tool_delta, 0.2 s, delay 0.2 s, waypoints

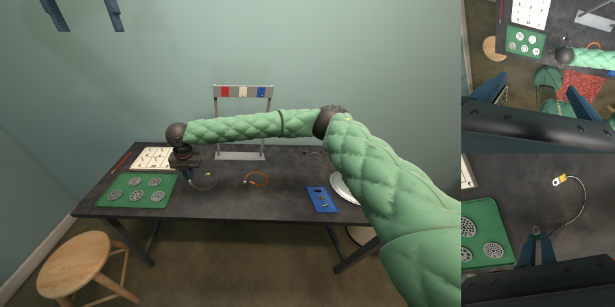R -174 485 447, 0 100 1, 100 0 5, 11. L -296 -10 421, 0 100 0, 100 0 -3, 110. Camera 559, 0 62 78, 100 0 0

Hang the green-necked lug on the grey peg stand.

R519550370498530502489 L500500500500500500500
